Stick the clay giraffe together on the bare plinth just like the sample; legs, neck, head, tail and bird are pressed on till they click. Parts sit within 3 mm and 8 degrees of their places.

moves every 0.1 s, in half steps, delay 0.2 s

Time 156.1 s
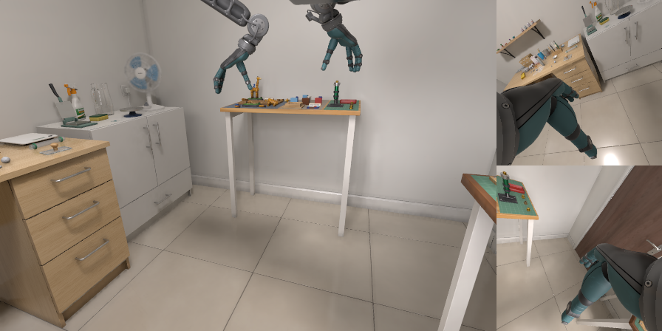C520 R580507506493600505596505527096t515488623i521606624m504606625r487607622e641430477 L485523513505600506600495491096t515512623i521394624m504394625r487393622e437423490

hold
R500494500 L500494500e500494500
R500480500e500480500 L500480500e500480500
R500464500e500464500 L500464500e500466500
R500454500e500456500 L500454500e498456499
R500454500e500454500 L500454500e500454500
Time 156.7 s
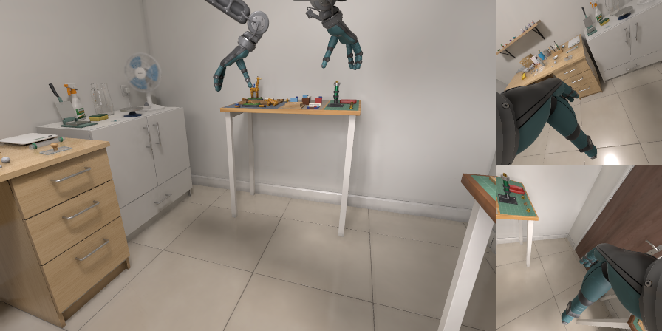C520 R580504506493600505596505527096t515488623i521606624m504606625r487607622e641429477 L485520513505600506600495491096t515512623i521394624m504394625r487393622e436421490

R500462500e500460500 L500462500e502458504
R500478500e500476500 L500478500e502472504
hold
R500500500
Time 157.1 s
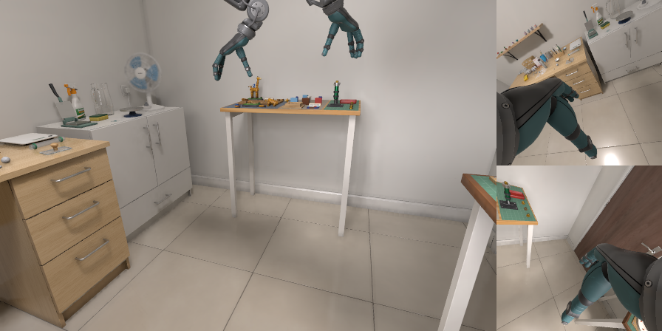C520 R580495506493600505596505527096t515488623i521606624m504606625r487607622e642419477 L485511513506600506600495491096t515512623i521394624m504394625r487393622e436412490

hold
hold
hold
B500500501
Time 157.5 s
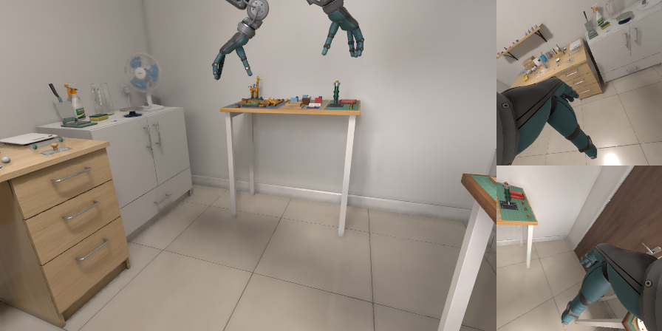C520 R580495506493600505596505527096t515488623i521606624m504606625r487607622e641418477 L485511513505600506600495491096t515512623i521394624m504394625r487393622e437411491

B501500504
B503500509
B506500515
B507500520
B509500525
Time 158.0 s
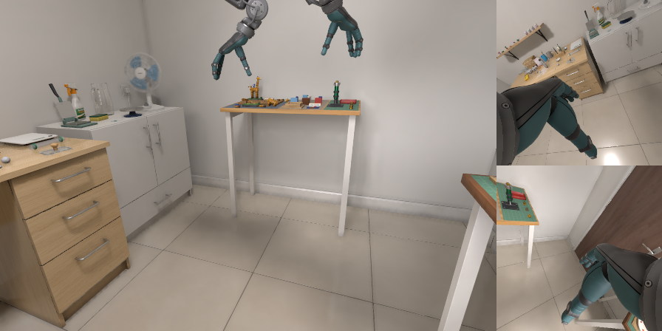C520 R579495507493600505596505529096t515488623i521606624m504606625r487607622e641418479 L484511512505600506600495493096t515512623i521394624m504394625r487393622e436411489

B511499529
B514499534
B516499538
B519498543
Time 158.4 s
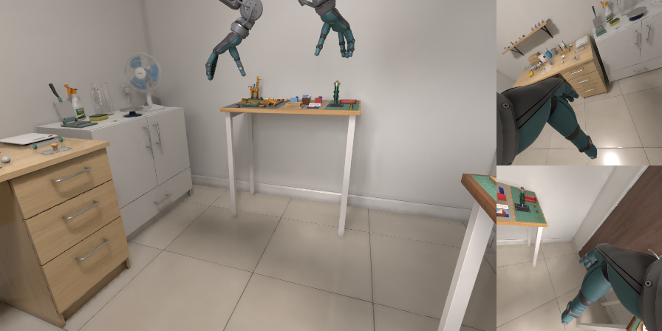C520 R574495512493600504593505536096t515488623i521606624m504606625r487607622e637418488 L478511510505600506600495500096t515512623i521394624m504394625r487393622e432411484

L500500500 B521496547
B524495551
B528494555
B531492560
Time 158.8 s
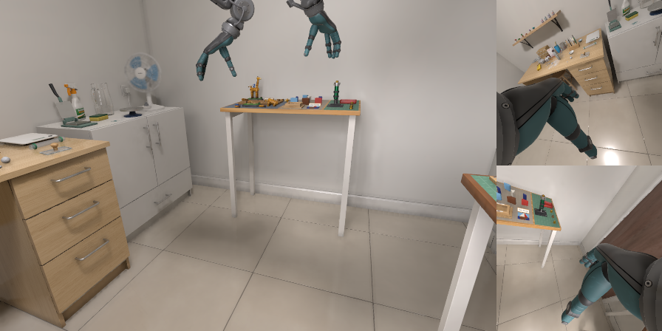C520 R564495520492600503588505547096t515488623i521606624m504606625r487607622e630418505 L470510507504600507599495513096t515512623i521394624m504394625r487393622e427411475

B534490563
B536487566
B539483569
B542480572
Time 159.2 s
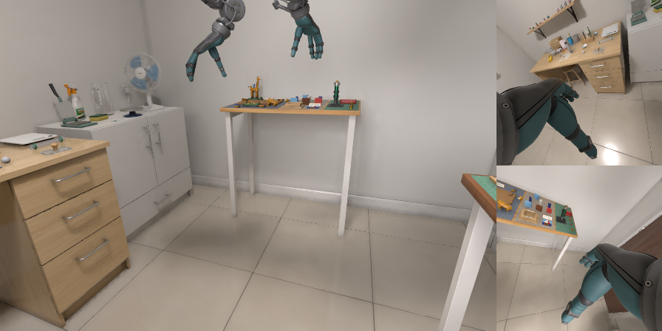C520 R552495532492600502578505562096t515488623i521606624m504606625r487607622e620418529 L462511502503600507595495530096t515512623i521394624m504394625r487393622e425411463

B544476575
B545472578
B546468580
B546463581
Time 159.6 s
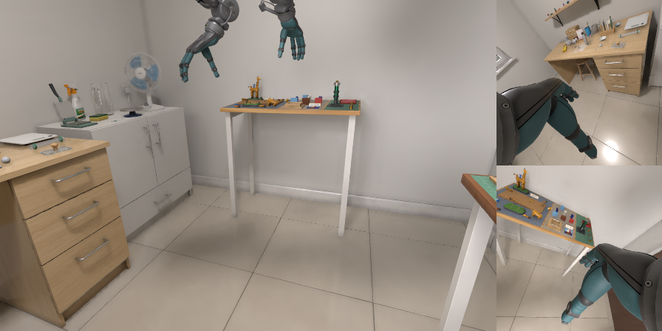C520 R539495545492600500563505577096t515488623i521606624m504606625r487607622e606418557 L457510496501600508587495550096t515512623i521394624m504394625r487393622e430411450

B545458582
B545454584
B543450586
B540446586
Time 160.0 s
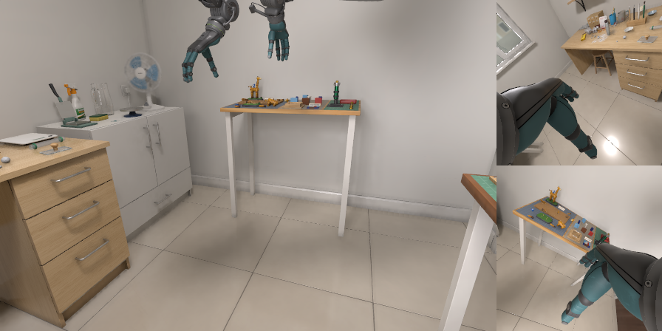C520 R527495558492600498542505590096t515488623i521606624m504606625r487607622e589418585 L460510490499600508572495569096t515512623i521394624m504394625r487393622e445411439

B537443586
B534440587
B530439587
B525438587
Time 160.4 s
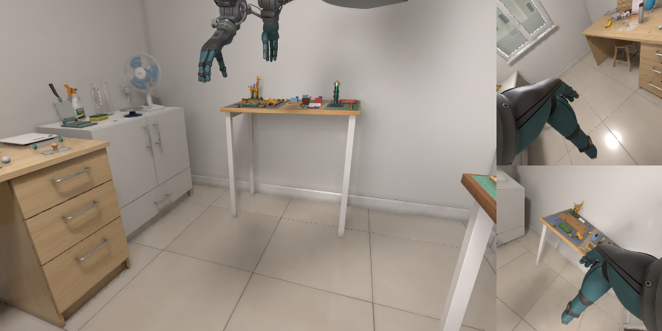C520 R520495568493600496518505598096t515488623i521606624m504606625r487607622e572418610 L472511485497600508551495586096t515512623i521394624m504394625r487393622e471411431

B520437586
B516437585
B512438583
B507441581
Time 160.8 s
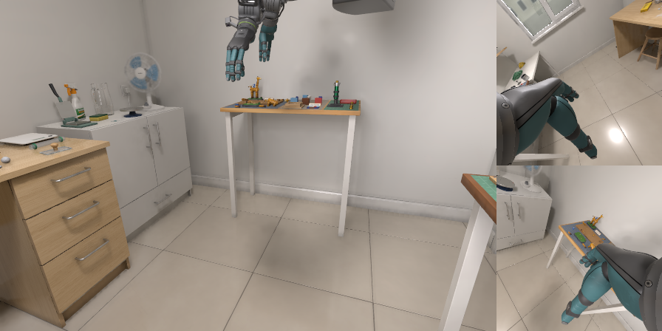C520 R517495573494600494491505599096t515488623i521606624m504606625r487607622e556418628 L492510481496600507527495596096t515512623i521394624m504394625r487393622e505411429

B503444580
B500447578
B497450576
B494453573
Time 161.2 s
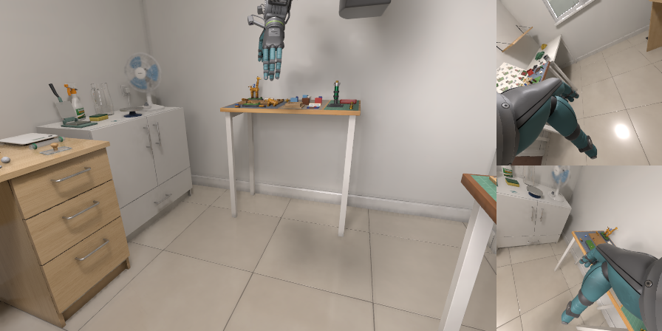C520 R519495575496600493467505594096t515488623i521606624m504606625r487607622e544418638 L518511480494600505503495600096t515512623i521394624m504394625r487393622e543411432

B492457570
B491462567
B490466564
B489470560
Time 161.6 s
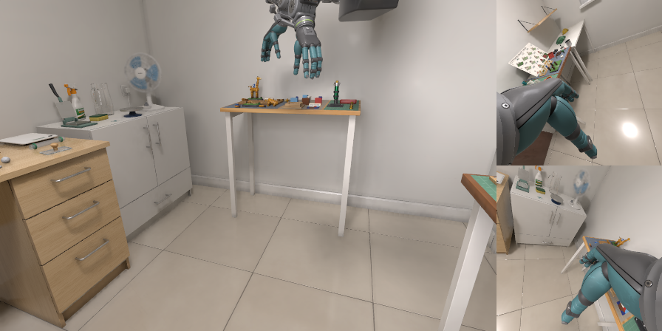C520 R525495573498600492447505585096t515488623i521606624m504606625r487607622e536418640 L545511480493600504481495598096t515512623i521394624m504394625r487393622e580411439

B489473556
B489477552
B490480549
B491483545
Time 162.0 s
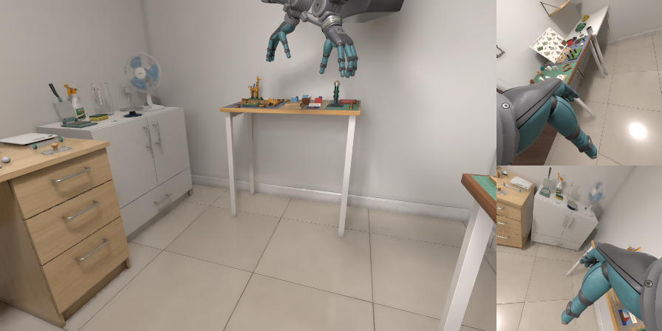C520 R533495569499600492432505573096t515488623i521606624m504606625r487607622e531418636 L570511481492600502463495593096t515512623i521394624m504394625r487393622e612411447

B491486540
B492489535
B493491530
B495492526
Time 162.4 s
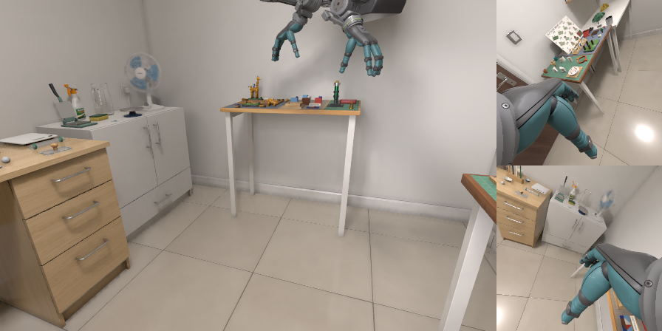C520 R540495564500600492423505563096t515488623i521606624m504606625r487607622e529418631 L588511482492600501450495587096t515512623i521394624m504394625r487393622e635411455

B496494521
B496496516
B497497511
B499498506
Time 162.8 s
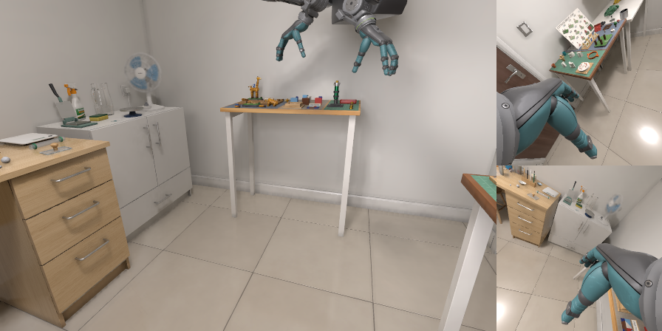C520 R544495561501600492418505557096t515488623i521606624m504606625r487607622e528418626 L599511483492600501444495582096t515512623i521394624m504394625r487393622e648411459

hold
hold
hold
hold
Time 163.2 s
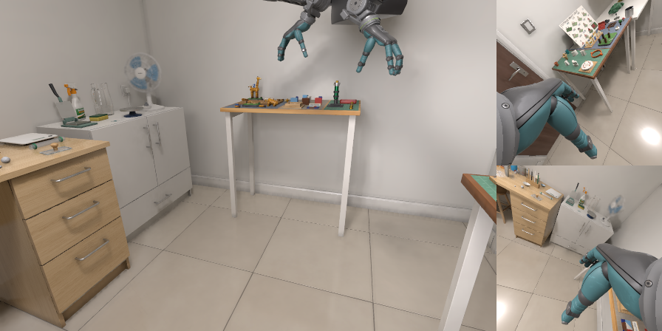C520 R546495560501600492417505555096t515488623i521606624m504606625r487607622e528418625 L602511483492600501442495581096t515512623i521394624m504394625r487393622e651411461

hold
hold
Rm500499500
Ri498500500m500488501r500494501
Ri496500500m500457488r500467498
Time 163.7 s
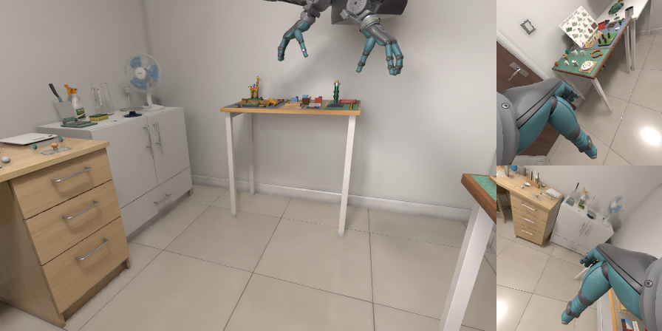C520 R546495560501600492417505555096t515488623i521606624m504606625r487607622e528418625 L602510483492600500442495581096t515512623i521394624m504394625r487393622e651411461

Ri495500500m502442464r502438474
Rm502456455r502445453
Ri498500500m502481466r504471450
Rm501495485r501494470
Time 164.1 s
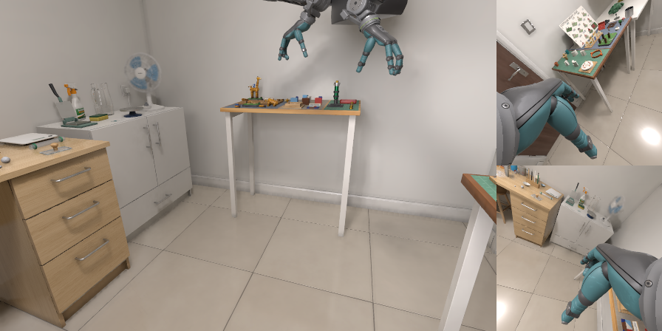C520 R546495560501600492417505555081t515488623i517606624m504563612r486570618e528418625 L603510483492600500442495581096t515512623i521394624m504394625r487393622e651411461

Rm500498493r500499489
Rm500500495r500500496
R498502508500504496500t500510501i500490501r500500498
R492508523503510486500t500512501i500489501
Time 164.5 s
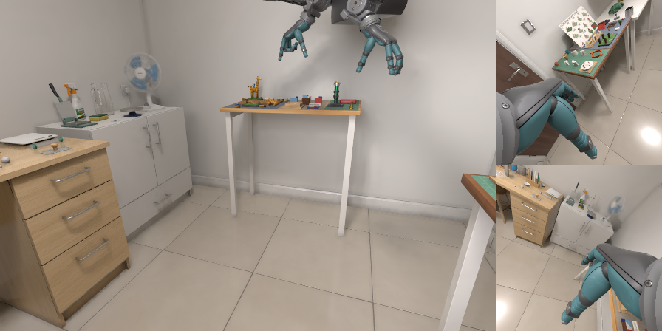C520 R546495560501600492417505555072t515488623i516605624m506543578r490540568e528418625 L602510483492600500442495581096t515512623i521394624m504394625r487393622e651411461

R484514539508516474500t500514501i500486501
R479518553510522467500t500512500i500487500
R474522561510528462500t500513500i500487500
R475522564511530460500t500513500i500488500e484512565
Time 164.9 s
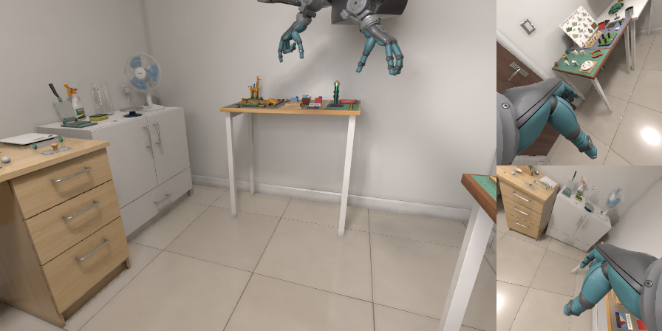C520 R544497564510599494422512561054t515500624i516593625m506544574r490540566e525420630 L603510483492600500442495581096t515512623i521394624m504394625r487393622e651411461

R476522562508530461500t500512500i500488500e488504562
R476522562507530463500t500510500i500488500e490510566
R477524565506530462500t500509500i500489500
R477524565506532462500t500509500i500495500
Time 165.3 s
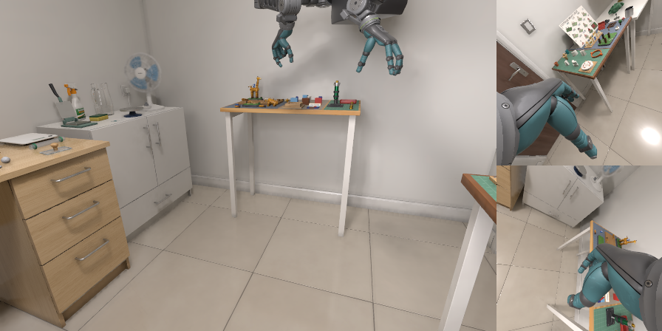C520 R540501578537593496442526577031t515515624i516577625m506544574r490540566e522423644 L602510483492600501442495581096t515512623i521394624m504394625r487393622e651410461

R477524565505532464500t500503500i499496500
R477524565505534464500t500504500
R478524566502534464500t500503499i500495499
R478524566501534466500t501515496i502484496m500500498r500500498
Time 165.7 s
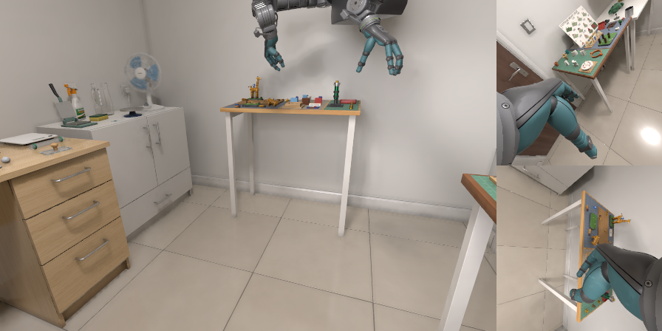C520 R536506592560579488472535589016t515525625i516568625m506544574r490540566e521429659 L602510483492600501442495581096t515512623i521394624m504394625r487393622e651411461

R480526567503536467500t500505499i501495499m500499500r500500499
R480526567503538467500t499498501i499505501m500500501r500500501
R480524567502538469500t499493502m500500501r500500501
R482524568501538470500
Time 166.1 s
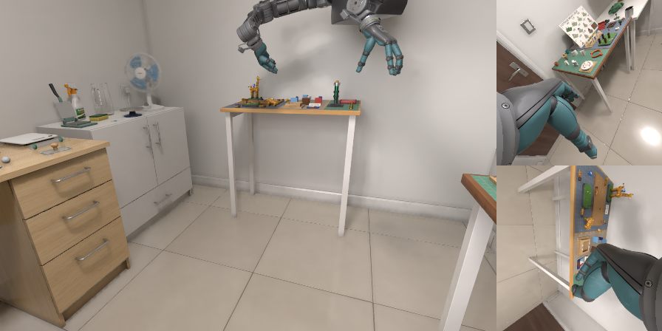C520 R532510605573562471506537593001t516534622i516556623m506544573r490540565e523436673 L602510483492600501442495581096t515512623i521394624m504394625r487393622e651411461

R483524566501540470500
R485524567500542472500e522516547
R485524567501542473500
R485524567503542474500
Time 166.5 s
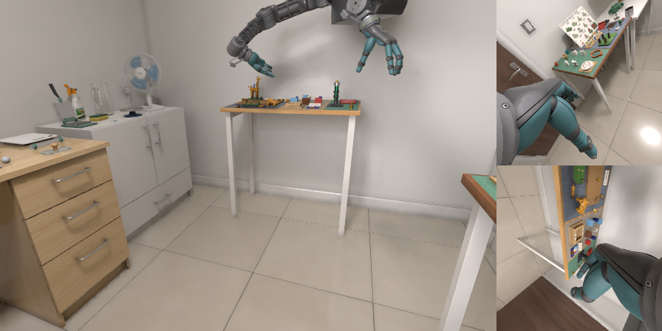C520 R528515619574545449541530586012t515528624i515566625m506544574r490540566e528442685 L602510483492600501442495581096t515512623i521394624m504394625r487393622e651411461

R486524565502542476500
R486522565501542478500
R487522566501544478500
R488522565503544479500
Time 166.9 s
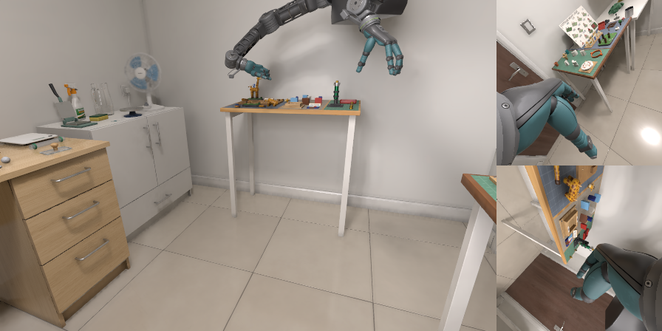C520 R524519632561532428571518568012t515528624i515566625m506544574r490540566e533445694 L603510483492600501442495581096t515512623i521394624m504394625r487393622e651411461

R488522565505544480500
R487520564505546480500
R489520563504546481500
R489520563505546482500
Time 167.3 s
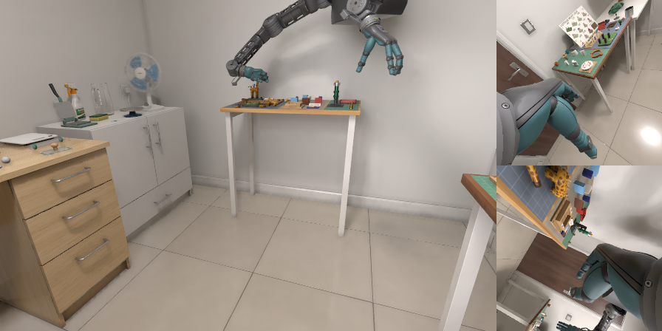C520 R520524646539526412591504541012t515528624i515566625m506544574r490540566e539449702 L603510483492600501442495581096t515512623i521394624m504394625r487393622e651411461

R489520563507546483500
R490520561509546484500
R490520561508546486500
R489518560508546486500
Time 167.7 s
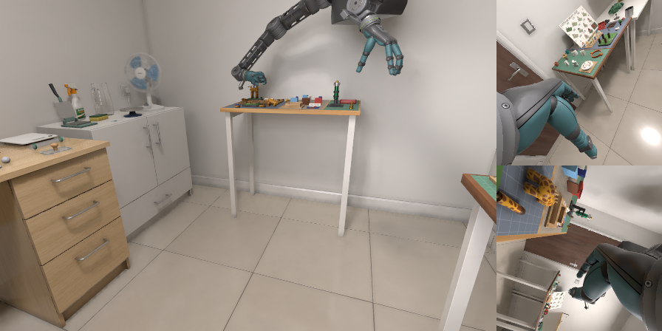C520 R516528659510527404599490507012t515528624i515566625m506544574r490540566e546451709 L602510483492600501442495581096t515512623i521394624m504394625r487393622e651411461

R489518560510548487500
R490518559511548488500
R490518559511546488500
R488518558511546488500
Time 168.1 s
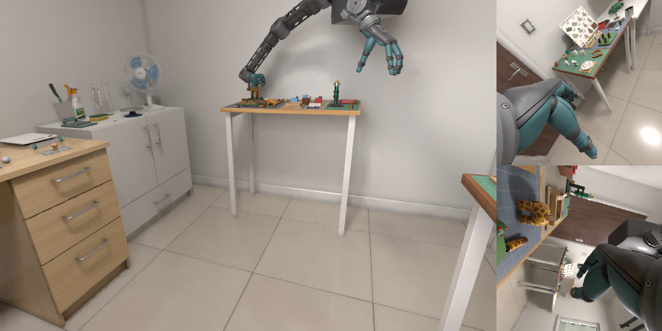C520 R513532672480534408594480472012t515528624i515566625m506544574r490540566e553450716 L602510483492600501442495581096t515512623i521394624m504394625r487393622e651411461

R488518558511546488500
R488518558514546487500
R489518556516546488500
R487516555515548490500
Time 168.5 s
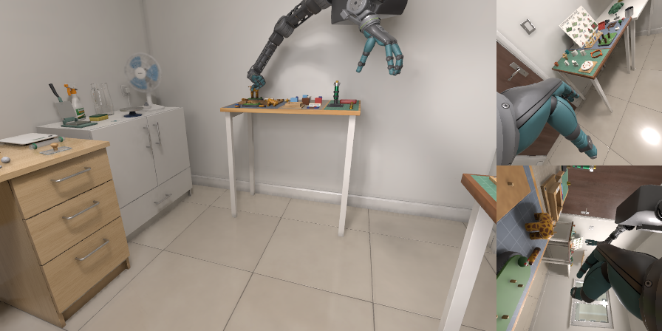C520 R509537686453544424576476440012t515528624i515566625m506544574r490540566e560447723 L602510483492600501442495581096t515512623i521394624m504394625r487393622e651411461

R486518557515546490500
R486518557517546491500
R485518554517546491500
R485518554517546491500
